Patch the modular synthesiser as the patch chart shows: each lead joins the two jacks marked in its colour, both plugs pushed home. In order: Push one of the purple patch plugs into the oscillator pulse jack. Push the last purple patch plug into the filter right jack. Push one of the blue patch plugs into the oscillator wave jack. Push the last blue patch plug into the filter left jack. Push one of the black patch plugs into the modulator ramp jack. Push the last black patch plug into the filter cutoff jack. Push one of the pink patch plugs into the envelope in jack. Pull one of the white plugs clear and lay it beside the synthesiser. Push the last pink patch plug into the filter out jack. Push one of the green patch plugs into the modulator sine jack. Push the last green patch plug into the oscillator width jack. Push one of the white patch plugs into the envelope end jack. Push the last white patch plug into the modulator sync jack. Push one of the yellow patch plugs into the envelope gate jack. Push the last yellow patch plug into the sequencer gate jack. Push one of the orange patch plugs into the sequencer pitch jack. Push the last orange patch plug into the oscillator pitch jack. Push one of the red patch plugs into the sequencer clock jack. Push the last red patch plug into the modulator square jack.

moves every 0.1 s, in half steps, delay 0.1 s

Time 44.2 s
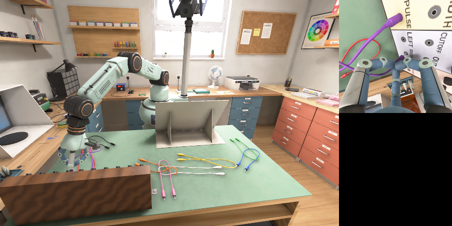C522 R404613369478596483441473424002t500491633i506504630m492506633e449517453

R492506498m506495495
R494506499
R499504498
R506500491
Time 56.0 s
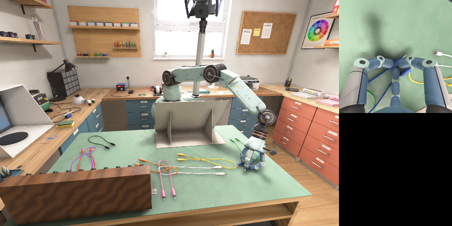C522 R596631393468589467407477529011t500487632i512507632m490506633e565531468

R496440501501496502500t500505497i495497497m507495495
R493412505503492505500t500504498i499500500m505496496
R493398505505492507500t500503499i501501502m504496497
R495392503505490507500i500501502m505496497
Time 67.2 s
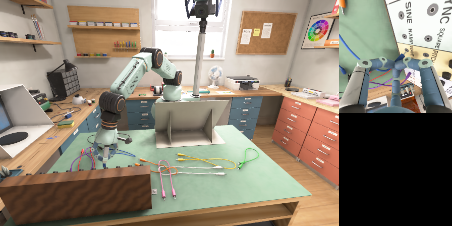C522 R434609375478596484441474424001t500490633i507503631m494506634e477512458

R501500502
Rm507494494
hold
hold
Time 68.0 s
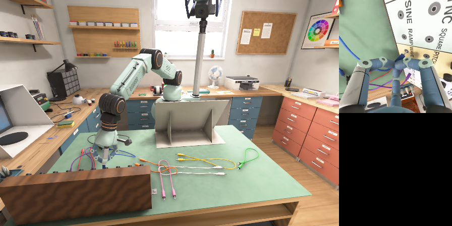C522 R434611374478596483441473424001t500491634i507503631m494506635e476513458

hold
hold
R494506499i497499499
R491510497
R491510497t500506496i497499498
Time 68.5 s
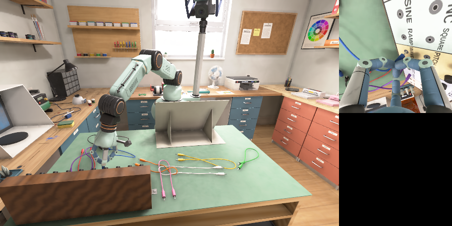C522 R433612374478596483441473424001t500491634i507503631m494506635e476514457

R492506498
R494506499
R496504498
R498504497
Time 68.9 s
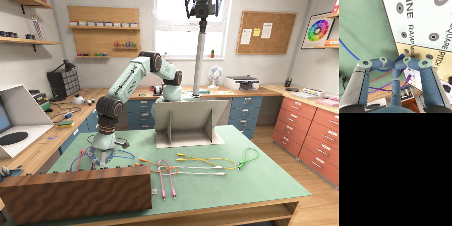C522 R432614373478596483441473424001t500491634i507503631m494506635e475517457

R502502496
R511496492
R520492486m508493493
R517496486i496499498m509493493
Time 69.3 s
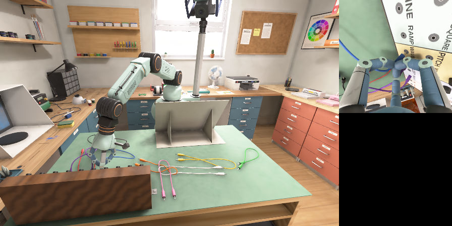C522 R432614373478596483441473424001t500491634i507503631m494506635e475517456

R509504489t500507495i495498497m510492492
hold
R501504494
hold
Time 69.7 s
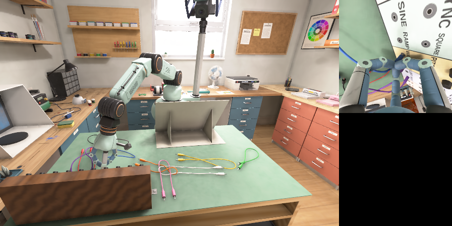C522 R434613371478596483441473424001t500491634i506503631m493506635e476518456

hold
R501506494t500509494i493497495m513491489
Rt500515489i487493488m520487481
R503510491t500520483i481490480m526483471
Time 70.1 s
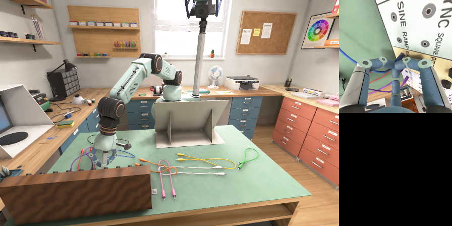C522 R434613371478596483441473424001t500491634i506503631m493506635e476518456

R504512488i481490480
R504512488
hold
hold
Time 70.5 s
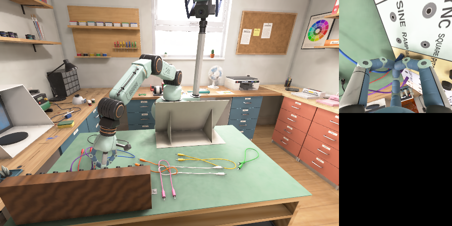C522 R434614370478596483441473424000t500491633i505503630m493506635e476520455

hold
R502502499
R501500502t500515488i486493487m520486479
R501498502t500500496i501501497m503496492
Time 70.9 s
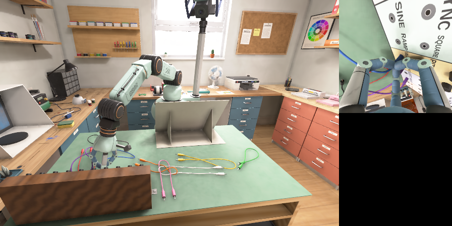C522 R434614370478596483441473424000t500491633i505503630m493506635e476520455

Rt500490500i511507502m491503497
Rt500488501i512507503m489504498
Rt500489501m488505500
Rt500496500m494503501
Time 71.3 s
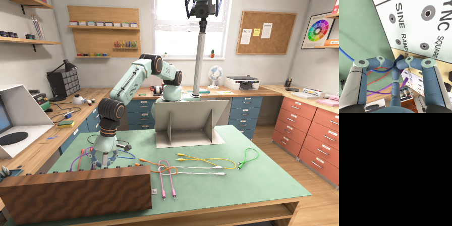C522 R435614370478596483441473424015t500483633i513507631m487508631e476519455

Rt500500499i502501500m499501501
hold
hold
hold
R506482501501498502500
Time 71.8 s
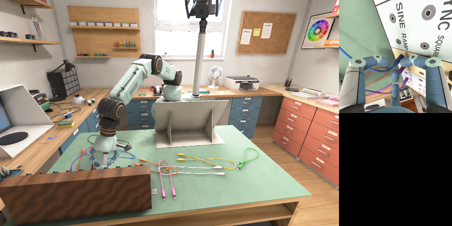C522 R434614370478596483441473424024t500480632i517510632m483510633e476519455

R509462503501492504500
R509456503505468511500
R508458504514444517500
R509458506519430521500
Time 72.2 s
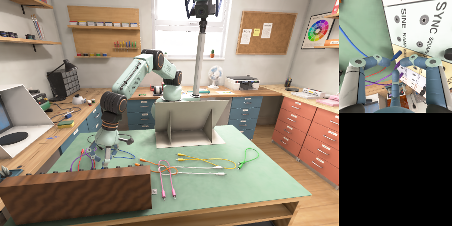C522 R436607371475595482457473414024t500480632i517510632m483510633e478514457

R510462508520428522500
R517466510523428523500
R524470510525430522500t500501500m501499500
R532478507526430521500t500504498i495497497m505497497
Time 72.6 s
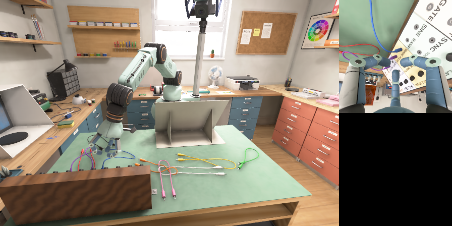C522 R439599373469594482512485402024t500480632i517510632m483510633e482506459

R537486508528428519500t500501500i499500500m501499500
R539490507528428519500t500504498i494497497m506496496
R539494507527430518500t500499501i501501501m499500501
R539496507529430517500t500503499i496498498m504498498
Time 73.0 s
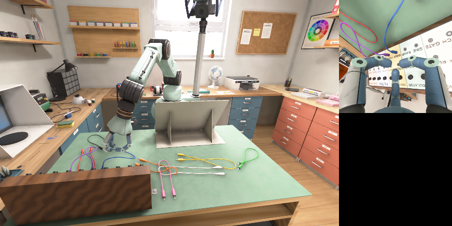C522 R447595375464592483561510422016t500483631i514508631m487508631e487501461

R539498507530432518500t500499501i502501502m497502502
R541498506527436518500t500499501
R542500505525442515500
R539500507517464507500
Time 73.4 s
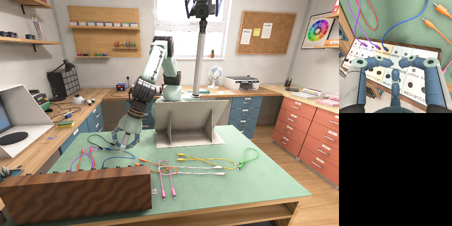C522 R455595376461590483588532465019t500483632i515509632m485509632e493498462

R533500506508484502500
R519500504
hold
hold
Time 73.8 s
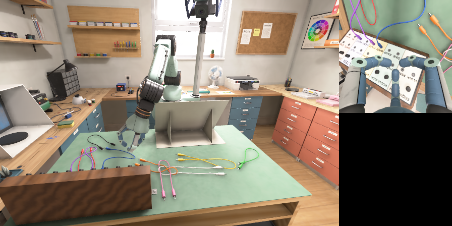C522 R461595377461591484591535478020t500482632i515509632m484509632e496496462

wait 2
B500499500
B500496500
R500500500 B500489500
B500481500
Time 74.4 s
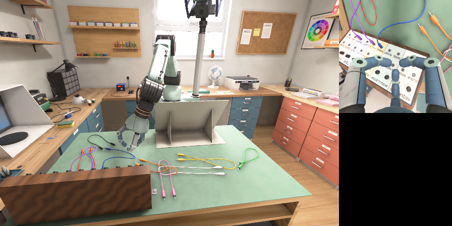C522 R460595377461591484591535477020t500482632i515509632m484509632e496496462

B500475500
B501470500
B501468501
B500468501
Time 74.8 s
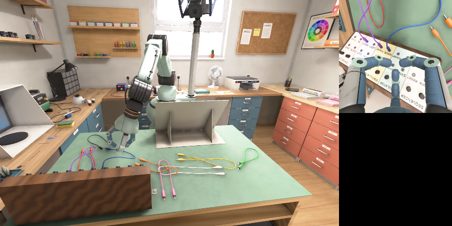C522 R449595375461591484591535477020t500482632i515509632m484509632e486496461

B500470500
B500474500
B500480500
B500486500
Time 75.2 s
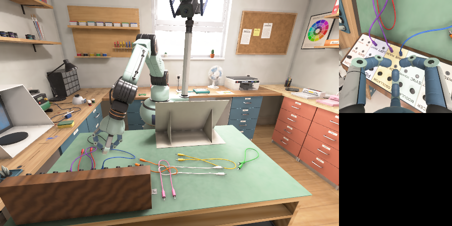C522 R436595373461591484591535478020t500482632i515509632m484509632e473496459

hold
hold
hold
hold
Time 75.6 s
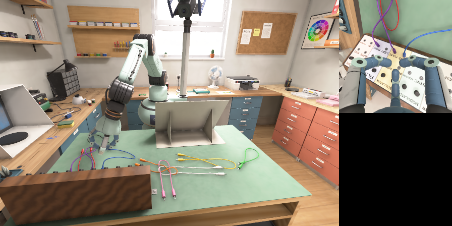C522 R434595373461591484591535478020t500482632i515509632m484509632e469496458

hold
hold
hold
hold
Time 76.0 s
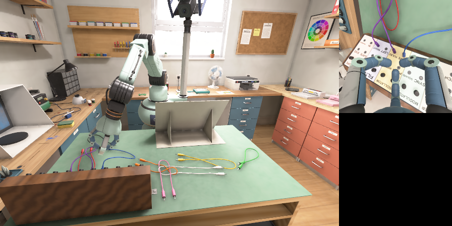C522 R434595373461591484591535478020t500482632i515509632m484509632e470496458

R499502520504500499500
R500504542510494500500
R501506558522474507500
R500508566534450510500
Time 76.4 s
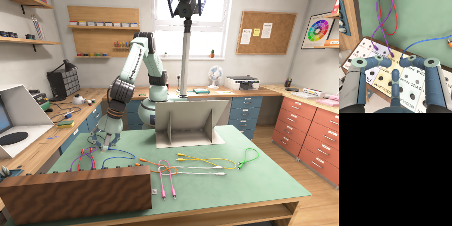C522 R434595379461591487591537484020t500482632i515509632m484509632e469494460

R499510569540438511500
R496512571542436512500
R494516572546436510500
R493518571547436509500
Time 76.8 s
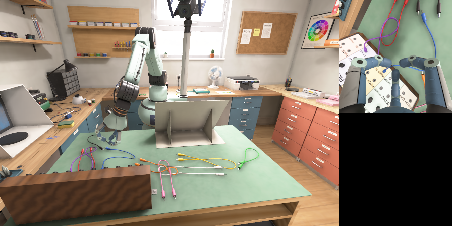C522 R433598395457590495583542537020t500482632i515509632m484509632e471488464

R490522570546436507500
R489526568547436504500
R487530565548438503500
R486532564550438502500
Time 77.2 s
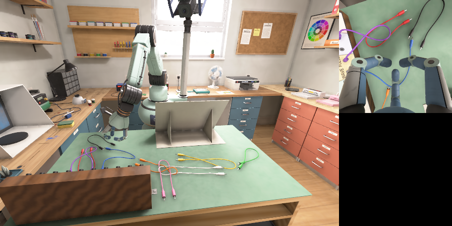C522 R431603410452588505551523583020t500482632i515509632m484509632e471486467

R483540560550438499500
R480546553549440497500
R478552542545446495500
R478554532541454496500
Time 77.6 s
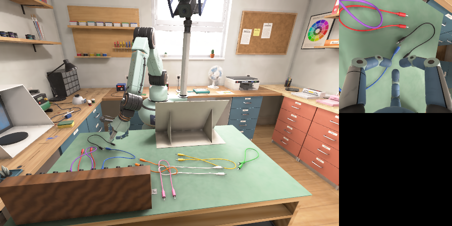C522 R427612422449585514508488599020t500482632i515509632m484509632e469488464

R484548519527474496500
R489538508510492498500
R492520503503500501500
hold
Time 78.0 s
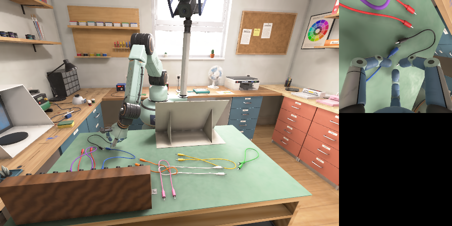C522 R423621426448583520491472596020t500482632i515509632m484509632e466495459

R500500500
hold
R497502499
R487512499500496500500
R479522498500492500500
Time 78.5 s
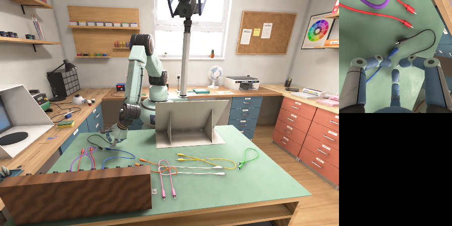C522 R423622426447583520492472596020t500482632i515509632m484509632e466496459

R476526497500490500500
R482526498500492500500
R490522500
R496520501
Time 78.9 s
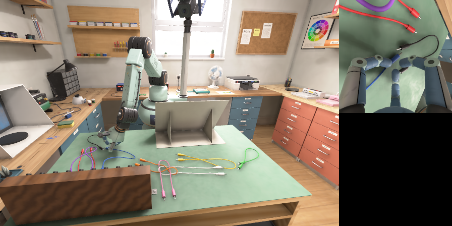C522 R419627426446583517486472595020t500482632i515509632m484509632e463500457

R497520499
R499518498
R500512500
hold
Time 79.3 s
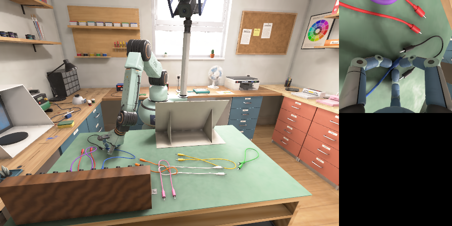C522 R418631425446583516486472595019t500483632i515509632m484509632e462503455

hold
R499508503502498499500t500504501i496498500m503497500
R499506503
Rt500504501i496497500
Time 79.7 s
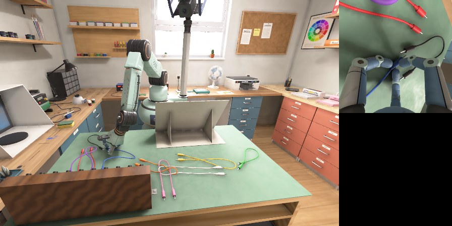C522 R418631425447583515485473595016t500485632i514508633m486509632e462503455

R499506503501500502500t500504500i496497500m503497500
Rt500504500i500500501m503497500
Rt500499500i500501500m503497500
Rm504498501
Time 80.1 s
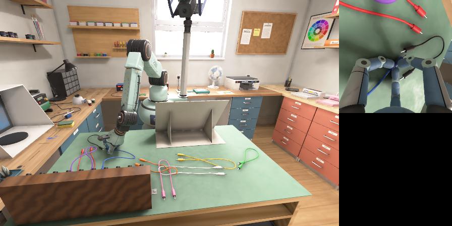C522 R418631425447583515485473595010t500489633i512507633m489506632e462503455

Rt500502499i497498499m501499499
Rt500504498i494496497m503498497
hold
Rm503497497
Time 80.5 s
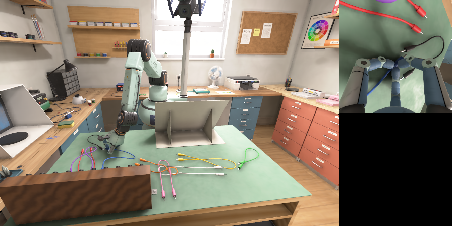C522 R418631425447583516485473595008t500489632i512507632m490506632e462503455

Ri497498499
hold
hold
R498488501500500500500
R498470501496504501500
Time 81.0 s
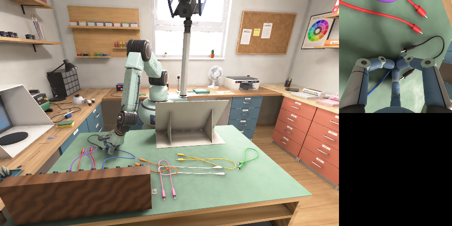C522 R418631425446583516485472595006t500489632i510506631m491506632e462503455

R499456498481526504500t500504498m504496496
R501450494466550507500t500503499i498499499m503498498
R500450490460564509500m504497498
R500452486457568508500t500504498i497498498m505497497
